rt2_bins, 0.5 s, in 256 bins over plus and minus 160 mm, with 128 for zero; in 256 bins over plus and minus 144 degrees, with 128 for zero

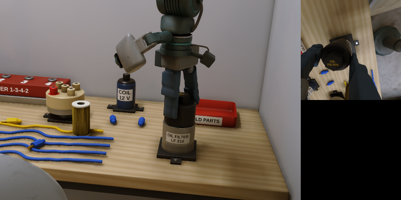R 567 -232 111, 0 0 -100, -85 53 0, 71. Camera -270 -270 429, 94 10 -33, 12 -99 4

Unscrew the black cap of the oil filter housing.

0 128 103 129 129 128 176 81
